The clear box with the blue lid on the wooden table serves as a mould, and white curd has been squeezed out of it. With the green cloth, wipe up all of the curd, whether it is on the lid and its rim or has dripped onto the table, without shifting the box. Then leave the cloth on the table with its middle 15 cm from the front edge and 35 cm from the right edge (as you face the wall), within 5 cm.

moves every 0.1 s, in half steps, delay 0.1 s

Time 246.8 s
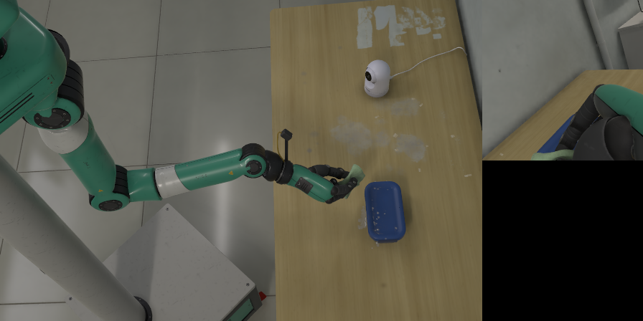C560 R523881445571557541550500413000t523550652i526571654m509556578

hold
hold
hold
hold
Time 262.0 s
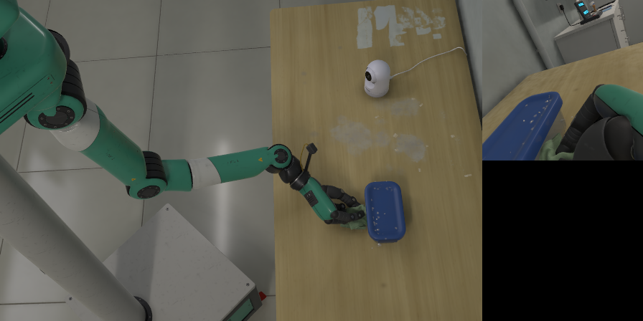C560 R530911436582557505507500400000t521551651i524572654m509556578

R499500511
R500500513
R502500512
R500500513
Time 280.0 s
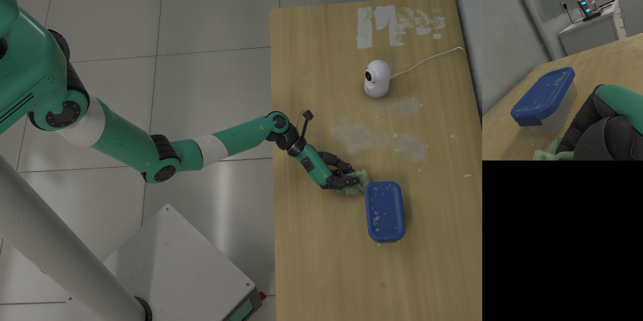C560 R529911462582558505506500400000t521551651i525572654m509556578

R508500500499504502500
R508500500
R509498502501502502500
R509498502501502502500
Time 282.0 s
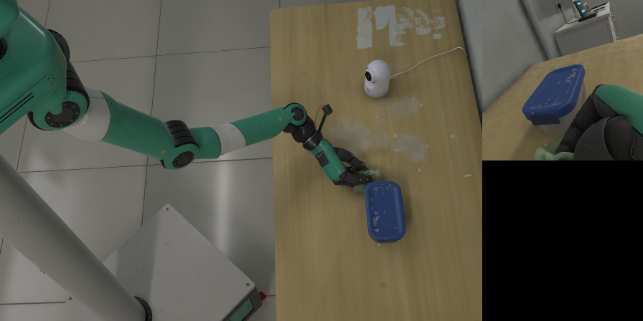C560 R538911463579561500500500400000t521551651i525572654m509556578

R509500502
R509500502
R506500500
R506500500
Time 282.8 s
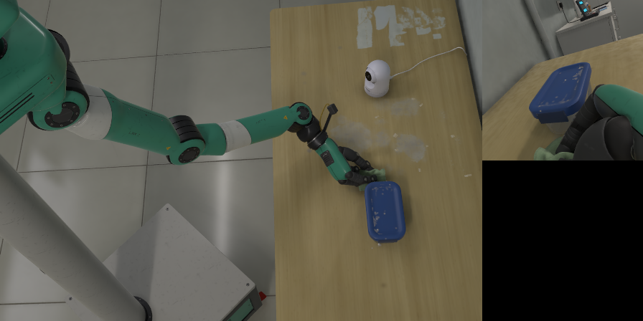C560 R542911463579561500500500400000t521551651i525572654m509556578

R507486502
R502468501
R499452502
R497442503
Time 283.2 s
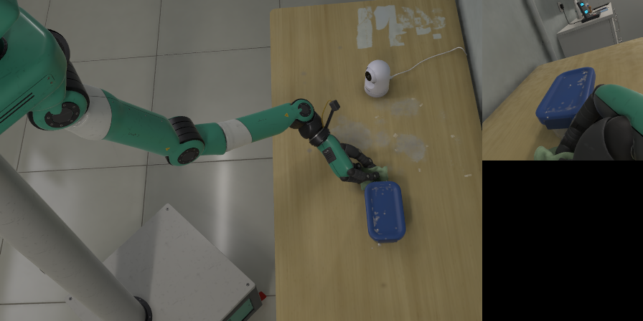C560 R542904464579562500500500400000t521551651i525572654m509556578

R499440502499502498500
R504436499499504496500
R509432495499506496500
R515430487498508494500
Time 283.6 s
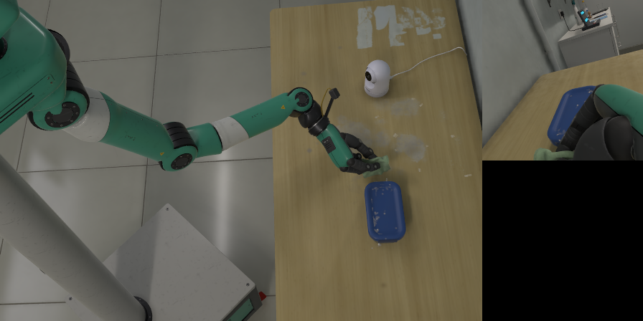C560 R543890463580560498498500400000t521551651i525572654m509556578

R521436479500510492500
R522456468
R520478463
R511494474
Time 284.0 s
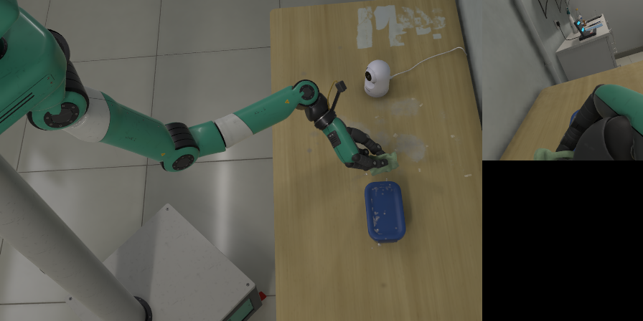C560 R547880457581558495493500400000t521551651i525572654m509556578

hold
hold
R500500500
hold
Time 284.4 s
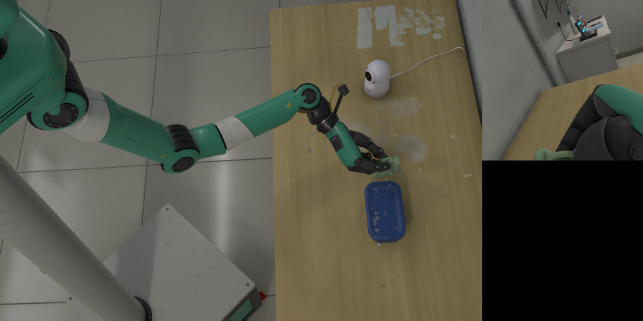C560 R548880456582557495493500400000t521551651i525572654m509556578

hold
hold
hold
hold
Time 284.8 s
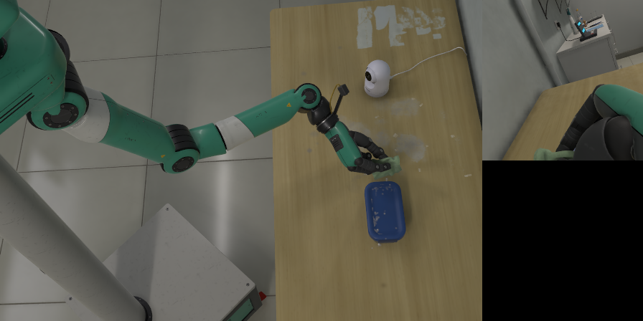C560 R548880456582557495493500400000t521551651i525572654m509556578

hold
hold
hold
hold
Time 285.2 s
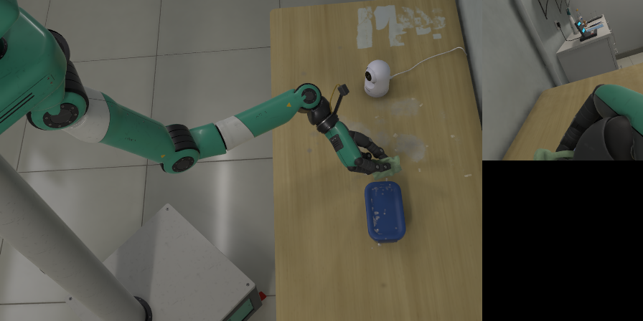C560 R548880456582557495493500400000t521551651i525572654m509556578

hold
hold
hold
hold
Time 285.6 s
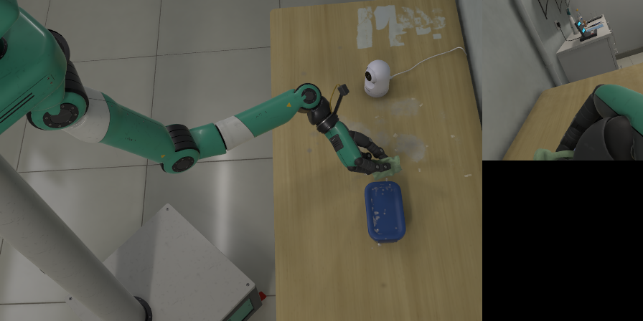C560 R548880456582557495493500400000t521551651i525572654m509556578

hold
hold
hold
hold
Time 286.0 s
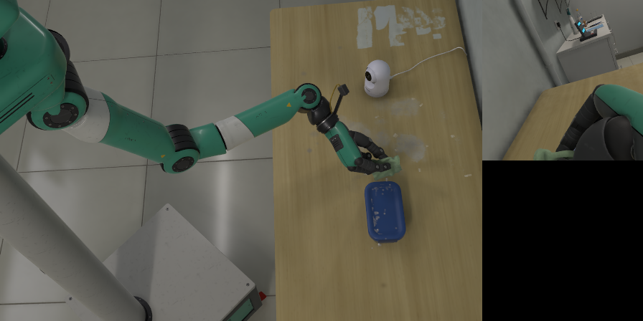C560 R548880456582557495493500400000t521551651i525572654m509556578

hold
R500518494
R500536485
R501540481
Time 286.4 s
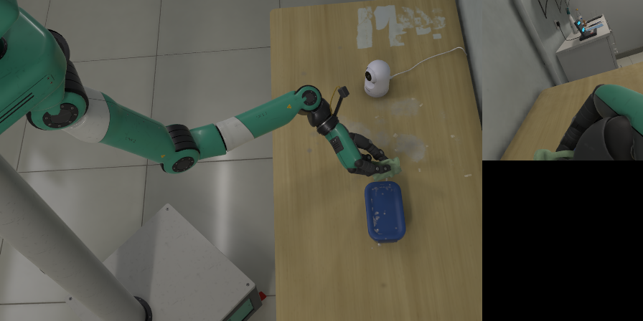C560 R548884454582557494493500400000t521551651i525572654m509556578

R499534484
R499526484
R499520482
R499516482
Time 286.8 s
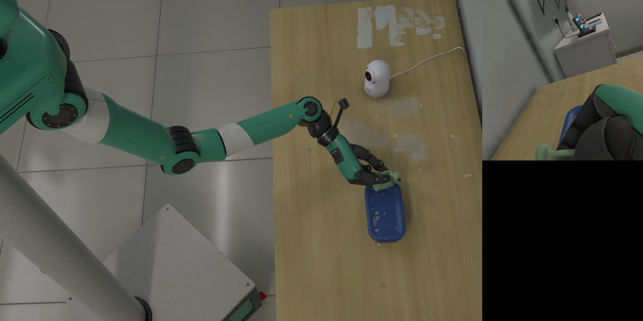C560 R548890450582557494493500400000t521551651i525572654m509556578

R499514484
R498512486
R498510488
R498504488
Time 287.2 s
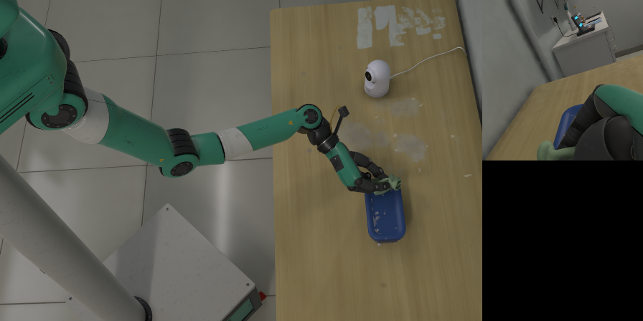C560 R547893447582557495493500400000t521551651i525572654m509556578

R498500488
R498500488
R498502488
R496502487
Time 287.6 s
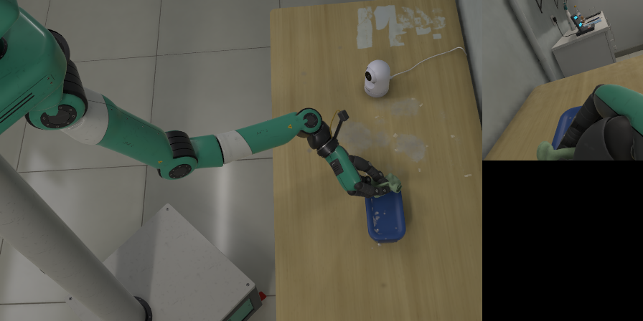C560 R547893444582557495493500400000t521551651i525572654m509556578

R496500487
R495500485
R497500482
R496500480
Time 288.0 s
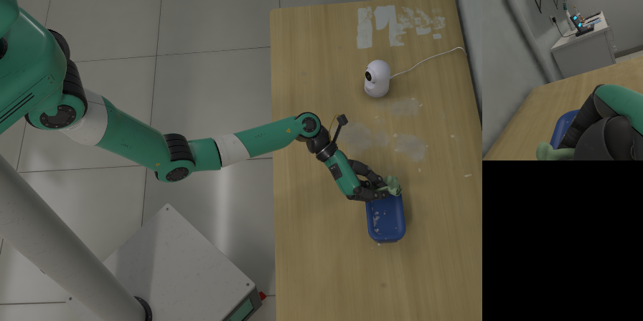C560 R546893440582558495493500400000t521551651i525572654m509556578

R496498478
R493500477
R493500477
R493500477
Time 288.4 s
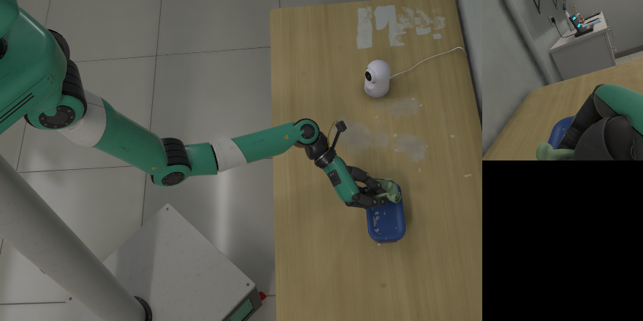C560 R545893435582557495493500400000t521551651i525572654m509556578

R494500479
R494500479
R496498480
R499500482
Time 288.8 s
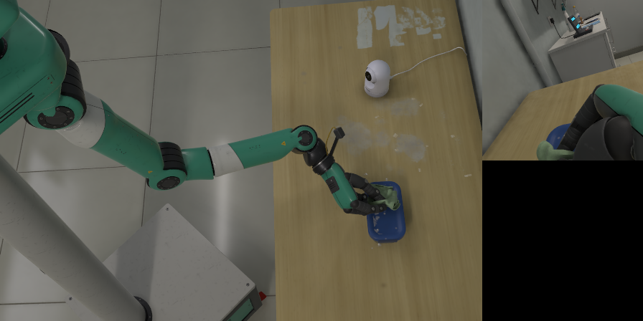C560 R543893431582558495493500400000t521551651i525572654m509556578

R500500485
R498500488
R498500488
R498500488
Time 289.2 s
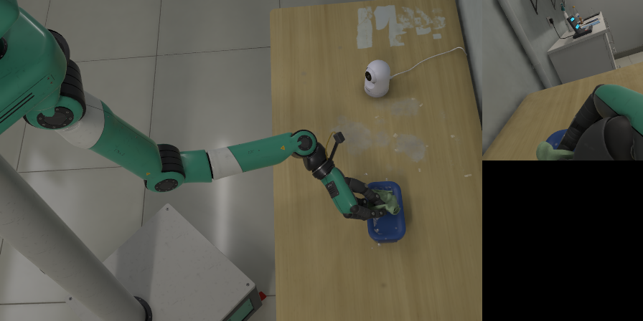C560 R543893428582557495493500400000t521551651i525572654m509556578

R499498490
R499498490
R500500487
R500500487
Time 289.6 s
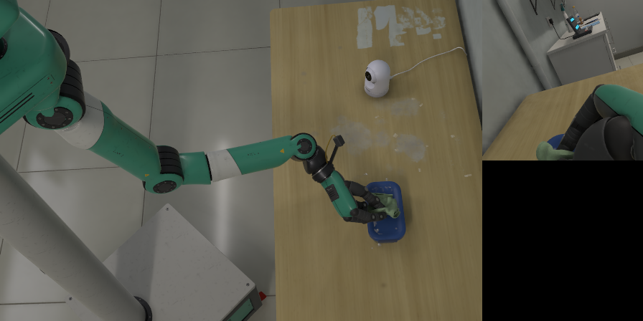C560 R543893425582557495493500400000t521551651i525572654m509556578

R499500490
R499500490
R501500489
R501498489
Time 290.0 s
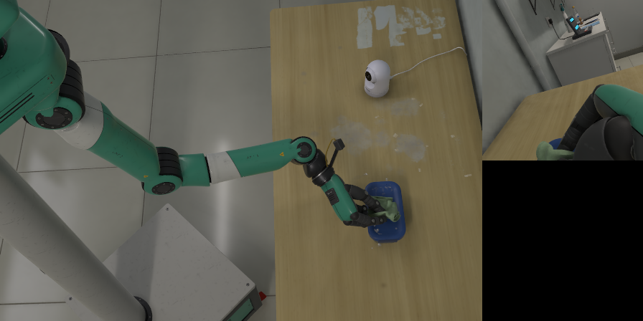C560 R543893423582557495493500400000t521551651i525572654m509556578

R499498490
R499500490
R500500487
R500500487
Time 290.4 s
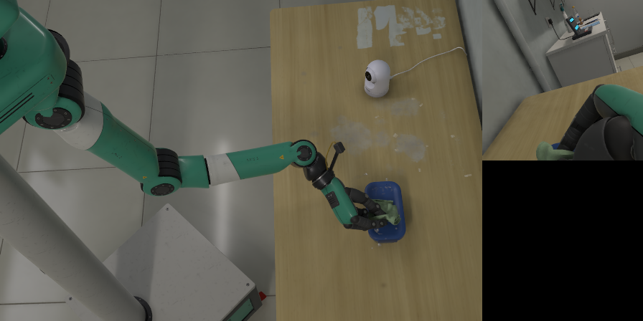C560 R543893421582557495493500400000t521551651i525572654m509556578

R499498490
R499498490
R498500488
R499500490
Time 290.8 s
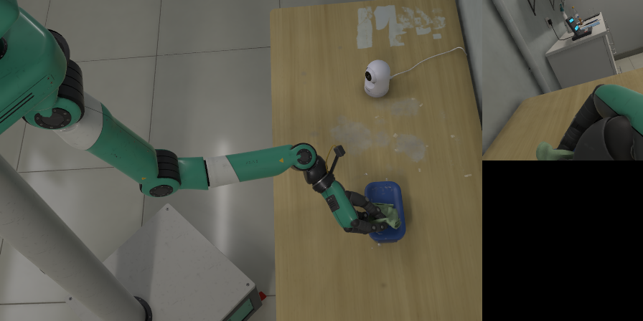C560 R543893418582557495493500400000t521551651i525572654m509556578

R499500490
R500500487
R498500488
R498498488
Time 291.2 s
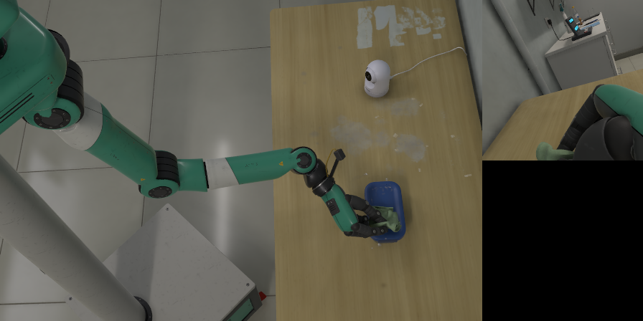C560 R542893416582557495493500400000t521551651i525572654m509556578

R498492488
R498472494
R496450501
R485440507
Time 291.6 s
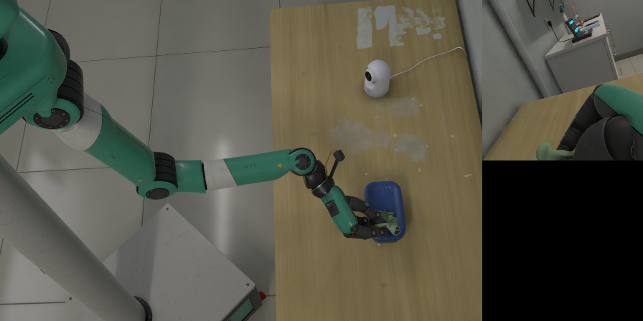C560 R542887414582557495493500400000t521551651i525572654m509556578

R469444507
R440466508
R419490508
R422502505
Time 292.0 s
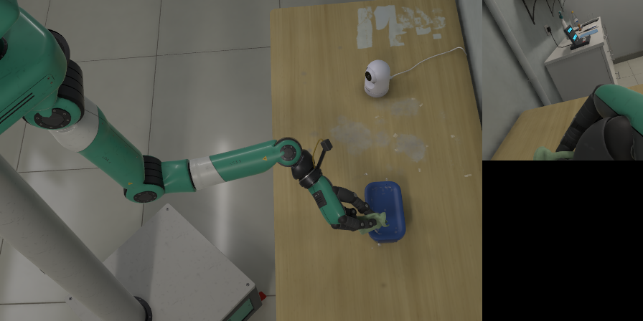C560 R527879417581558495493500400000t521551651i525572654m509556578

R443502505
R470502503
hold
hold
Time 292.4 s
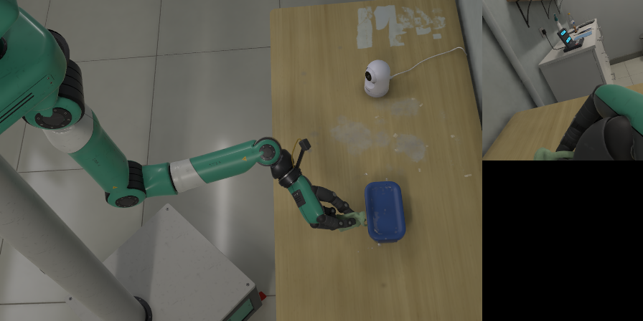C560 R522880417582557495493500400000t521551651i525572654m509556578

hold
hold
hold
hold
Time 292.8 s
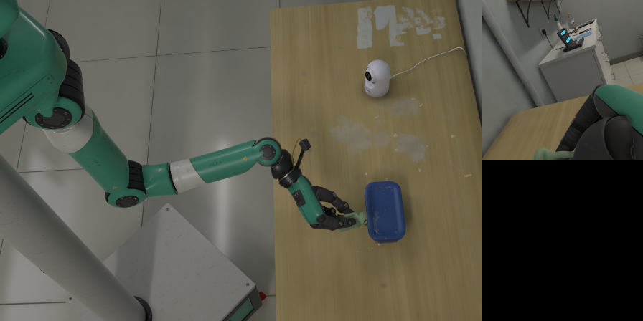C560 R522880417582557495493500400000t521551651i525572654m509556578

hold
hold
hold
hold
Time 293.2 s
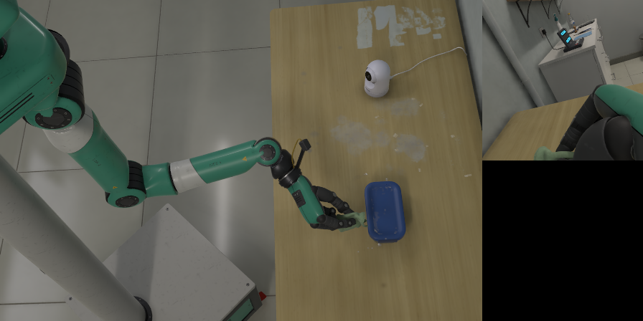C560 R522880417582557495493500400000t521551651i525572654m509556578

hold
hold
hold
hold
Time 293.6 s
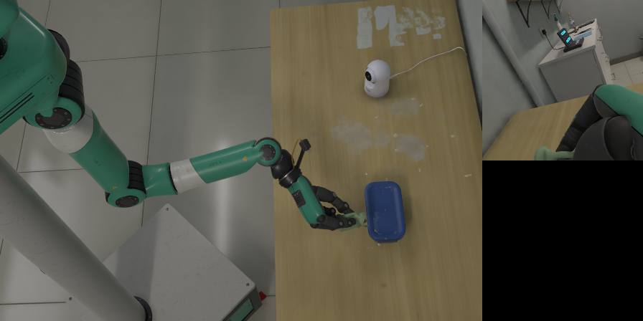C560 R522880417582557495493500400000t521551651i525572654m509556578

hold
hold
hold
hold
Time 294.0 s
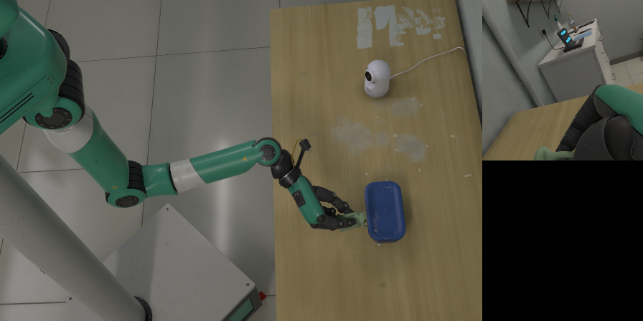C560 R522880417582557495493500400000t521551651i525572654m509556578

hold
hold
hold
R501502525
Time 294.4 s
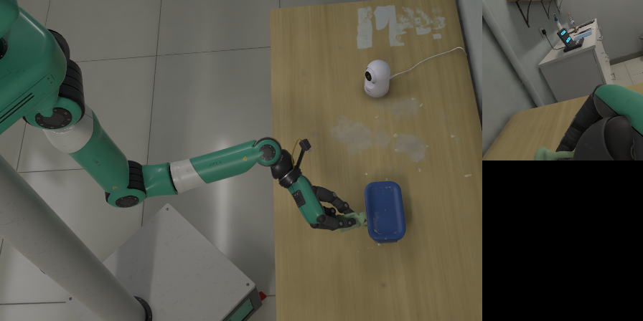C560 R522880417582557495493500400000t521551651i525572654m509556578

R502504554
R505508584
R507510605
R506512615500500500500
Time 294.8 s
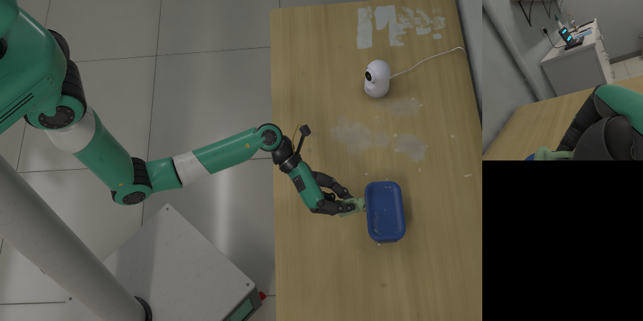C560 R523882437582557494493500400000t521551651i525572654m509556578

R508514615
R517518610501498504500
R528522605502496506500
R541530592502494508500
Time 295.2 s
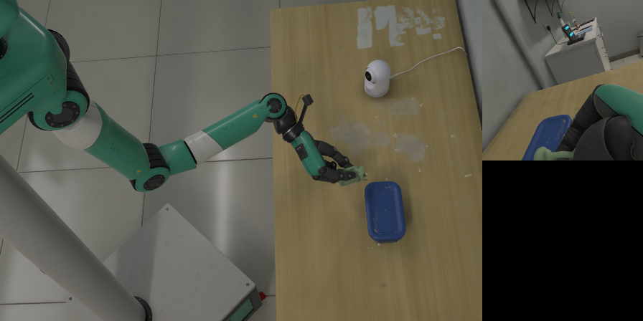C560 R527886458581558494493500400000t521551651i525572654m509556578

R550536581501494510500
R558540572501492510500
R557542562502492512500
R543546537501494510500
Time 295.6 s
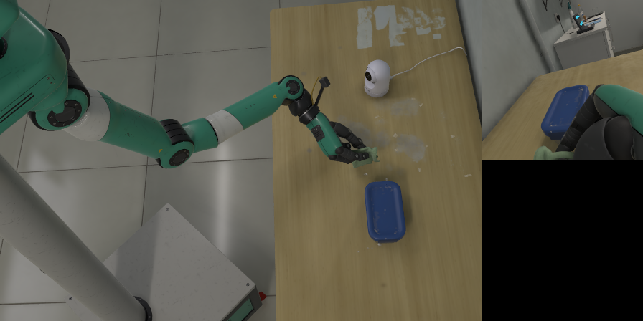C560 R539895474577563498498499400000t521551651i525572654m509556578

R527550513502496506500
R512548492
R506540484
R503532482
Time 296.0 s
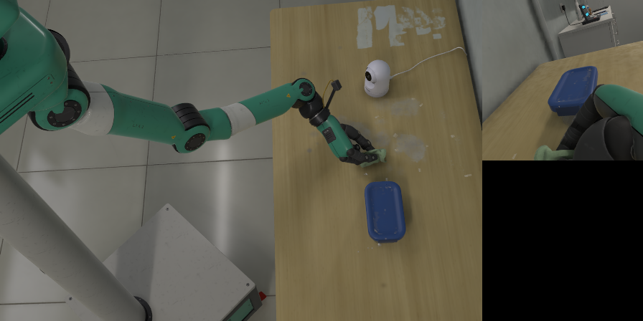C560 R543906474576565499499500400000t521551651i525572654m509556578

R502526485
R500520487
R502516487
R503510489
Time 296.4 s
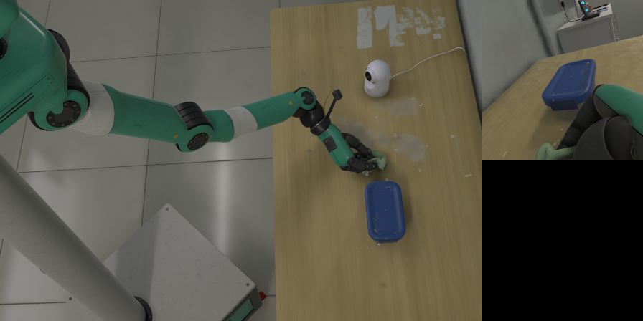C560 R543910471576565500500500400000t521551651i525572654m509556578

R501506489
R500504492
R500502494
R499500496
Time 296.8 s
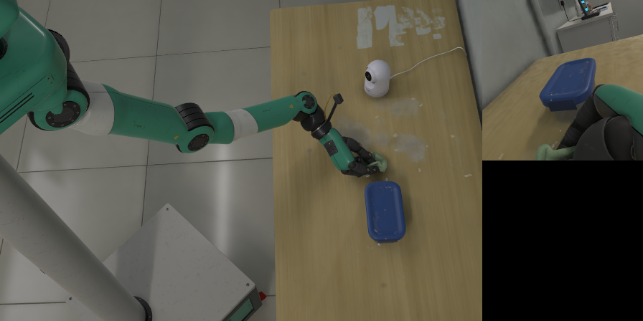C560 R543911470576565500500500400000t521551651i525572654m509556578

R499500496
R500502494
hold
R501500496
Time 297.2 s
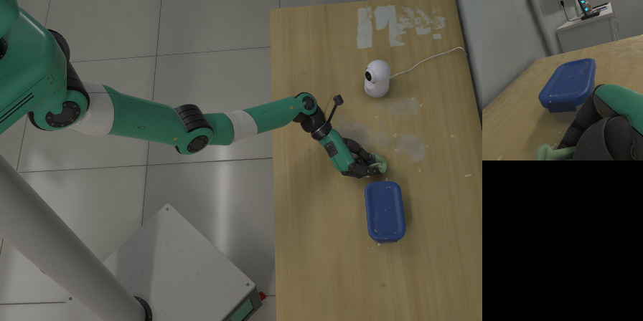C560 R543911469576565500500500400000t521551651i525572654m509556578

R500500494
R500500494
R500500494
hold
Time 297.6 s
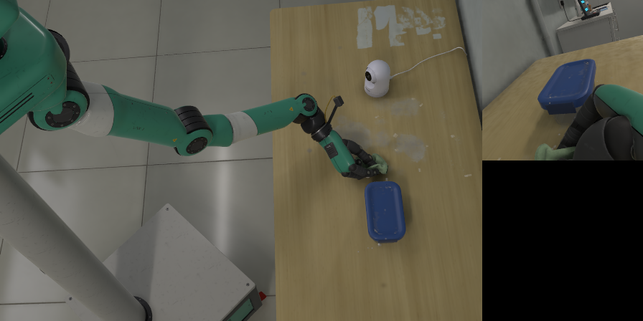C560 R543911467576565500500500400000t521551651i525572654m509556578

R501502496
R500502494
hold
R498500494
